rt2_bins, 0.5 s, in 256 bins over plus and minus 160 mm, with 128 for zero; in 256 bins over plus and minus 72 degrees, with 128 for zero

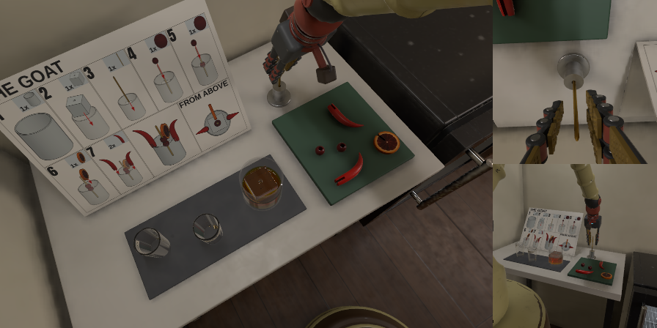R 806 138 96, 40 12 -91, -29 96 0, 30. Camera 366 274 610, 41 -3 -91, -21 -97 -7

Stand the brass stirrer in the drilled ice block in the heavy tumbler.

0 128 127 126 128 128 128 254
